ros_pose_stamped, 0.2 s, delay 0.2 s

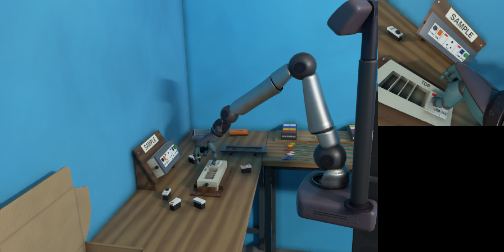R 558 53 871, -2 0 -100, 97 24 -2, 36, tips 16 11 124, 15 81 126, 6 44 74, -10 40 66, -22 39 59. Base. Camera -152 1365 1465, 49 -83 -28, -87 -49 -7
pose: {position: {x: 0.5583, y: 0.0535, z: 0.8708}, orientation: {x: -0.618, y: -0.786, z: 0.006, w: 0.006}}
gripper: {position: 0.0363}
thumb: {thumb_x: 0.0155, thumb_y: 0.0110, thumb_z: 0.1239}
index: {index_x: 0.0145, index_y: 0.0812, index_z: 0.1257}
middle: {middle_x: 0.0063, middle_y: 0.0435, middle_z: 0.0738}
ring: {ring_x: -0.0097, ring_y: 0.0405, ring_z: 0.0656}
little: {little_x: -0.0215, little_y: 0.0393, little_z: 0.0594}
base: {forward: 0.0000, left: 0.0000, turn_left: 0.000}

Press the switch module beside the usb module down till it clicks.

pose: {position: {x: 0.5954, y: 0.0165, z: 0.8930}, orientation: {x: -0.676, y: -0.737, z: -0.002, w: -0.001}}
gripper: {position: 0.0355}
thumb: {thumb_x: 0.0145, thumb_y: 0.0121, thumb_z: 0.1251}
index: {index_x: 0.0155, index_y: 0.0832, index_z: 0.1257}
middle: {middle_x: 0.0063, middle_y: 0.0433, middle_z: 0.0737}
ring: {ring_x: -0.0097, ring_y: 0.0404, ring_z: 0.0650}
little: {little_x: -0.0213, little_y: 0.0393, little_z: 0.0591}
base: {forward: 0.0000, left: -0.0001, turn_left: 0.000}
